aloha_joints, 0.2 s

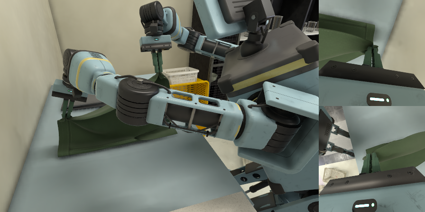R joints 129 14 -62 86 115 -101 -42, 448 22 282, -25 37 -89, 83 56 0, 4. L joints 133 18 -96 51 -100 87 -24, 731 236 153, 28 22 -93, 78 51 36, 4. Torso joints 331. Base. Camera 200 731 573, 28 -81 -52, -95 -32 0
[2.319, 0.320, -1.679, 0.886, -1.749, 1.517, -0.426, 0.04, 2.250, 0.237, -1.089, 1.496, 2.008, -1.756, -0.735, 0.04, 0.331, 0.000, 0.000, 0.000]

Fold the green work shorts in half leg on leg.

[2.323, 0.327, -1.673, 0.890, -1.741, 1.522, -0.427, 0.00, 2.269, 0.195, -1.098, 1.502, 1.996, -1.751, -0.698, 0.05, 0.330, 0.000, 0.000, 0.000]
